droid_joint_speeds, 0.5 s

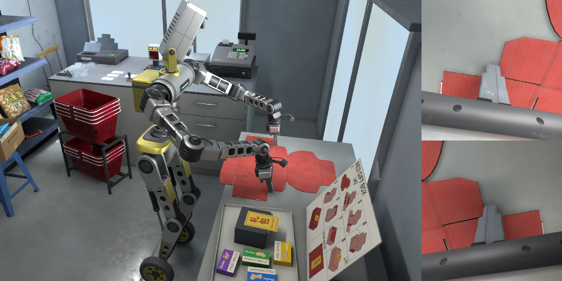R joints 67 36 -80 75 62 -69 37, 577 -212 874, 29 2 -96, 9 -100 1, 0. L joints 54 30 -57 78 51 -89 43, 541 196 873, 14 2 -99, 9 -100 0, 0. Torso joints 460. Base. Camera 683 -1457 1801, -25 83 -49, 96 30 1

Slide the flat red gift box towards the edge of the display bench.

[-0.02, 0.06, 0.00, 0.13, -0.03, -0.02, 0.07, 1.00, -0.05, 0.05, 0.01, 0.13, 0.00, -0.02, 0.06, 1.00, 0.000, 0.000, 0.000, 0.000]
